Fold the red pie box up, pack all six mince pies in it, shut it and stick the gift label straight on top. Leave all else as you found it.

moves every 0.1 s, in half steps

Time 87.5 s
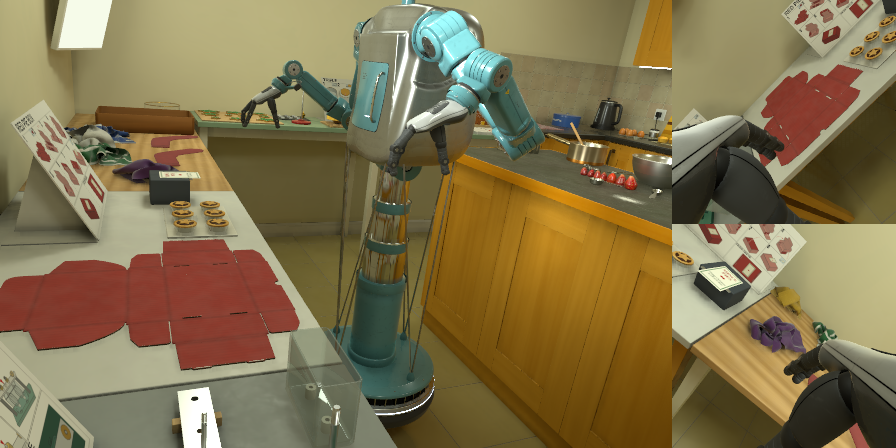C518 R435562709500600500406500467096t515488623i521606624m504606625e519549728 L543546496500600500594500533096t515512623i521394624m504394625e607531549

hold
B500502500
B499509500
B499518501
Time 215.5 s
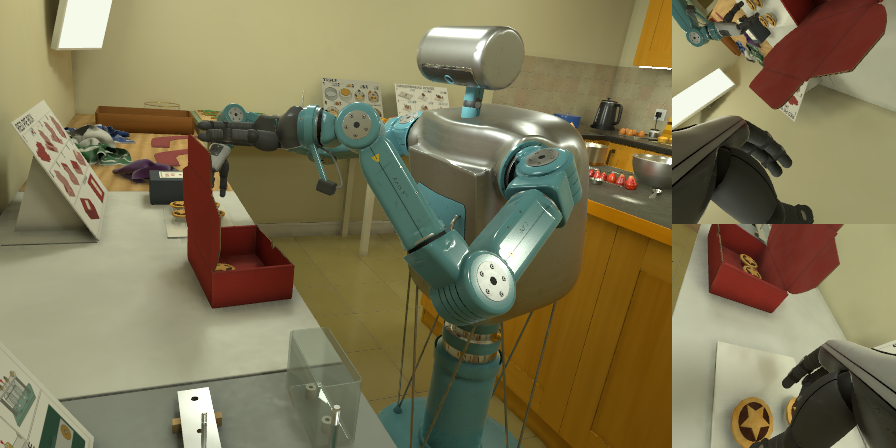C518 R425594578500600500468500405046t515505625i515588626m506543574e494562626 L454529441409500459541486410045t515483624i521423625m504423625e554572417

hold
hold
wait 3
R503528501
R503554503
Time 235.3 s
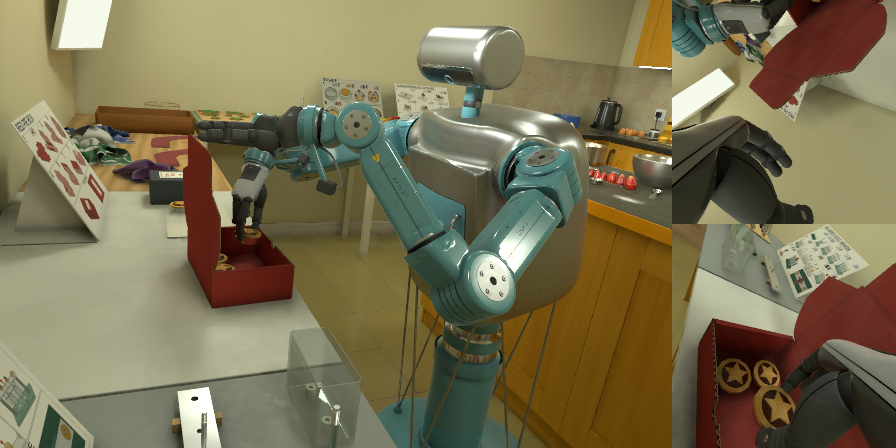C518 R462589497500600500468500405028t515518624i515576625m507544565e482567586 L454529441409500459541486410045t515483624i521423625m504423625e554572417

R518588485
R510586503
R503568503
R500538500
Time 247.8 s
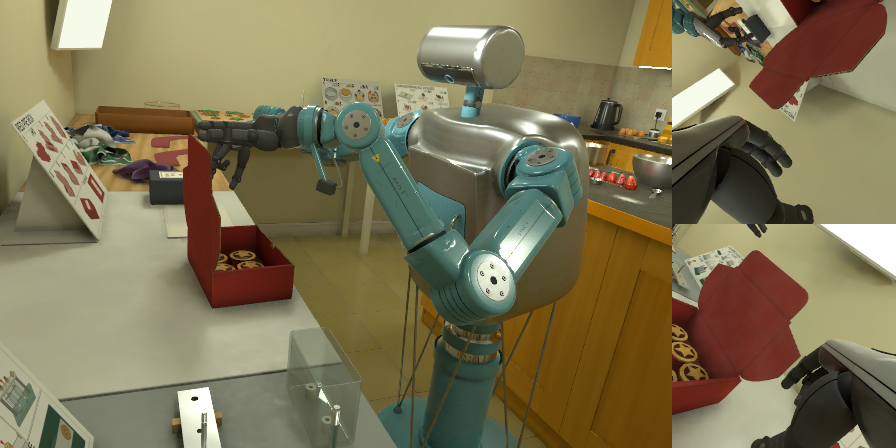C518 R437573544476591465450458425044t515507625i516588626m506543580e501565633 L454529441409500459541486410045t515483624i521423625m504423625e554572417

Rt500482499i505518499m498538547
Rt500484498i505514498m498560539
Rm500546521
Rt500495499i501504499m500528503
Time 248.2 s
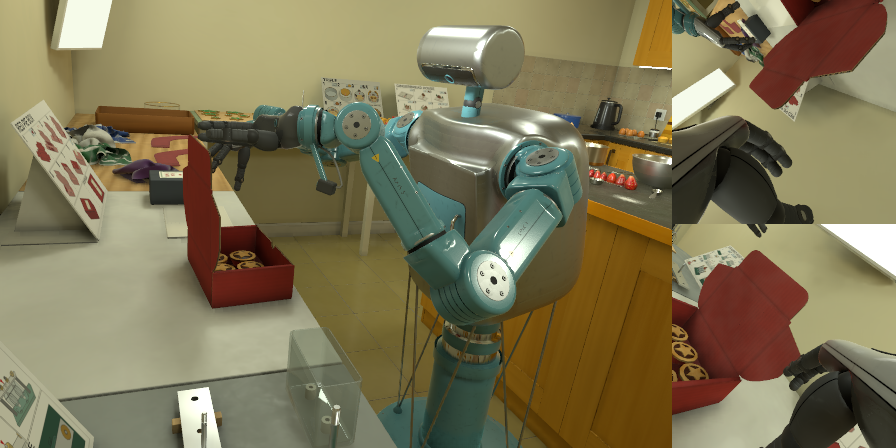C518 R437573544476591465450458425096t515489623i521605625m504597626e501565633 L454529441409500459541486410045t515483624i521423625m504423625e554572417

Rm500512499
Rm500508499
hold
hold
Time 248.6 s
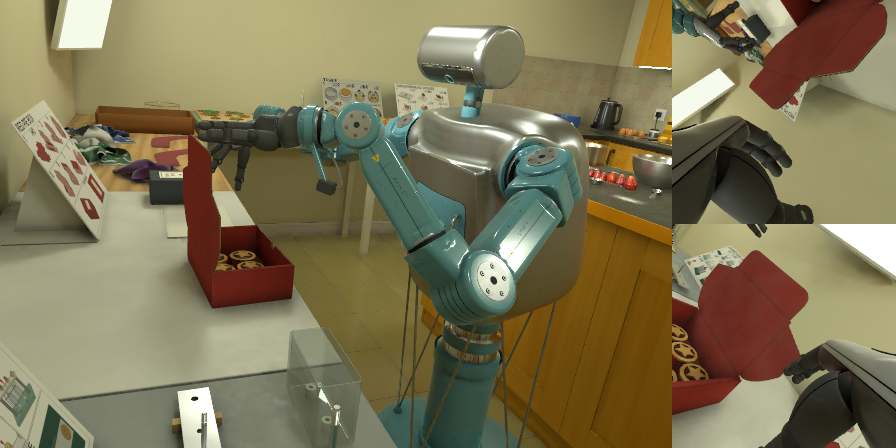C518 R437573544476591465450458425096t515488623i521605624m504606625e501565633 L454529441409500459541486410045t515483624i521423625m504423625e554572417

R481490490493508509500t500505501i500495501m500495500 L483502534
R465480481483514517500i500495501 L463504569500498500500
R458478477480516520500t500506501i500496500m500495500 L454506585
R456478478478516521500t500506501i500502499m500499500 L456506584500496500500
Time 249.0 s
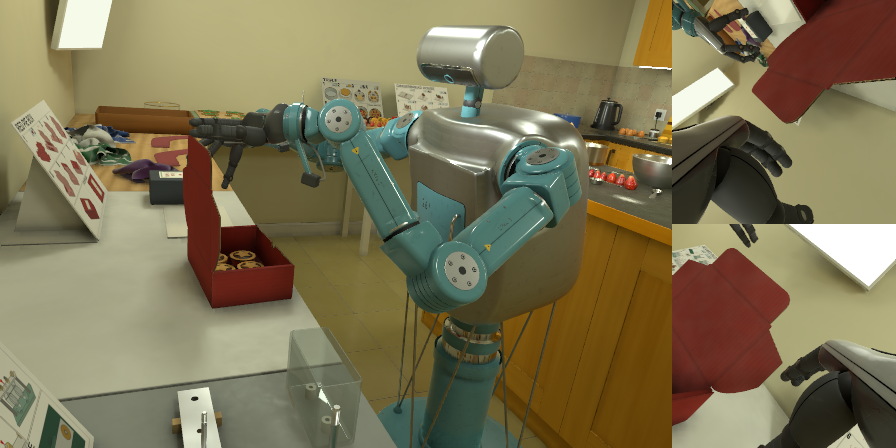C518 R430569540463583458449444435090t515494624i521596627m504601625e500568630 L447530454409500458542486410045t515483624i521423625m504423625e546572424

R457476475478518523500t500513502i500499500m500497500 L457506581
R458476477480518522500t501500500i500503498m500499500 L457504581502498499500
R458478477480516522500t500504501i500504499m500498500 L462512576e463490550
R457476475478516523500t500494499i501506498m499500500 L468518563500498500500e475484526
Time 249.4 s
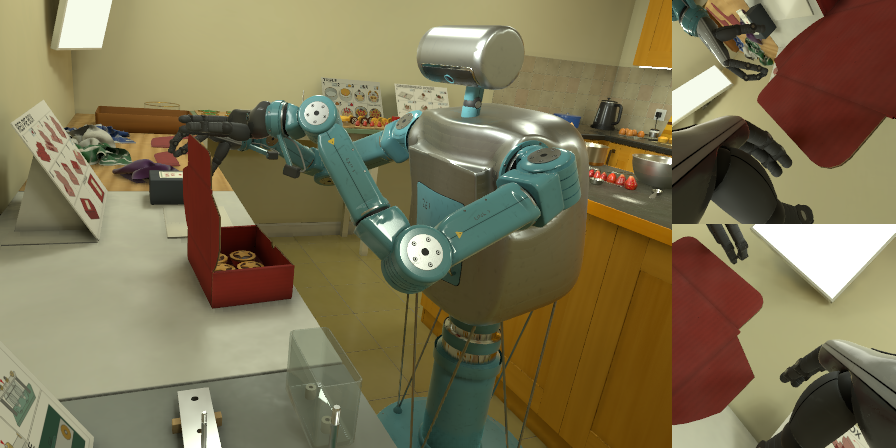C518 R420564535446569451452427451084t515499625i520595627m504599625e499577622 L438532471410500456543486411046t515483624i521423625m504423625e536570436

R456478473478518521500i501505498m499500500 L481530537e494490502
R457478475480518520500m500501500 L496536512e507506491
R457478475480518522500i500504498m501500500 L517530507
R460480476480516522500i500505498 L533520514
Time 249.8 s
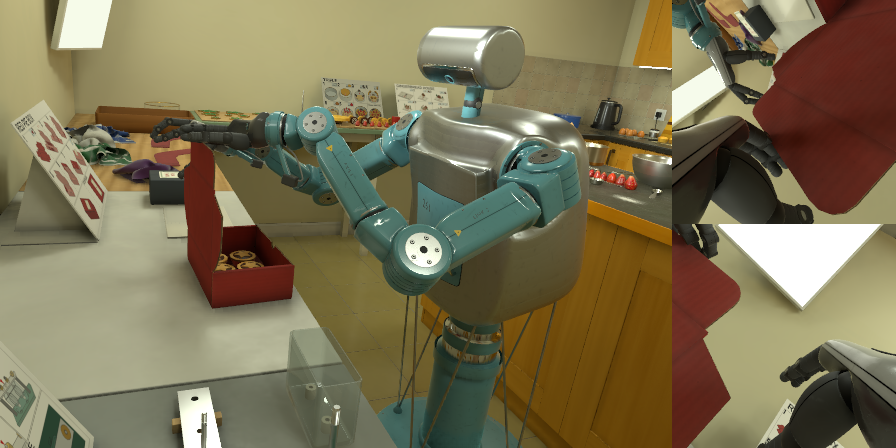C518 R410558529430552450459414469087t515495624i521595627m504600625e498587608 L439537475410500456544487411045t515483624i519423625m504423625e536571436

R473490484488510513500t500499500i500505498 L538526518
R489498493 L536532517
L531542514
L526552512i503499501
